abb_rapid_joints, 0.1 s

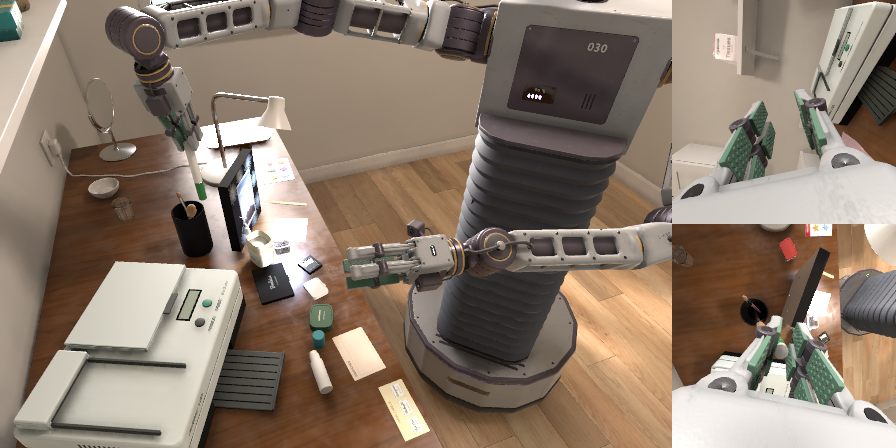R joints 118 58 -125 45 104 -106 143, 556 -688 336, -23 2 -97, -31 95 9, 17. L joints 51 7 -64 76 -10 -5 -9, 704 -236 275, 61 -79 5, -29 -29 -91, 38. Torso joints 329. Camera 1173 -44 801, -68 -33 -65, -43 90 -1
T_ROB_R: MoveAbsJ [118.1,58.3,-124.7,45.0,104.3,-105.9,143.5], vmax, fine, tool0;
T_ROB_R: g_MoveTo 16.7;
T_ROB_L: MoveAbsJ [51.1,7.4,-64.1,76.2,-9.9,-5.5,-8.8], vmax, fine, tool0;
T_ROB_L: g_MoveTo 38.2;
Set_torso [329.3];

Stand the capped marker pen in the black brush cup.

T_ROB_R: MoveAbsJ [114.3,57.2,-126.8,42.1,100.0,-104.7,144.0], vmax, fine, tool0;
T_ROB_R: g_MoveTo 0.0;
